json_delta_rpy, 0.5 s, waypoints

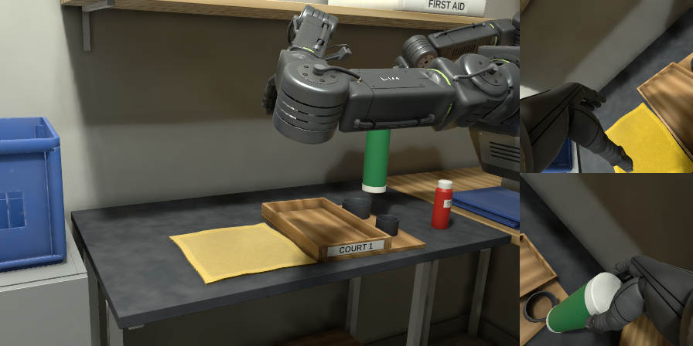R 537 -6 282, 0 0 -100, 99 17 0, 58, tips 13 5 104, 18 75 105, 3 76 105, -11 72 102, -23 72 92. L 401 358 322, 0 0 -100, -100 -1 0, 81, tips 13 10 103, 18 -89 104, 3 -90 105, -11 -90 102, -24 -88 86. Base. Camera -520 908 468, 86 -45 -25, -46 -89 4

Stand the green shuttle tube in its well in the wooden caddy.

{"right": {"position": {"x": -2.1, "y": 57.3, "z": -12.0}, "rotation": {"roll": 0.3, "pitch": -0.2, "yaw": 0.1}, "grip": 0.53, "thumb": {"thumb_x": 0.6, "thumb_y": 18.6, "thumb_z": -1.3}, "index": {"index_x": -0.8, "index_y": -11.3, "index_z": 0.0}, "middle": {"middle_x": 0.3, "middle_y": -6.2, "middle_z": 0.1}, "ring": {"ring_x": 0.2, "ring_y": -2.6, "ring_z": -0.1}}, "left": {"position": {"x": 0.2, "y": -0.2, "z": 0.0}, "rotation": {"roll": 0.1, "pitch": -0.1, "yaw": 0.0}}}
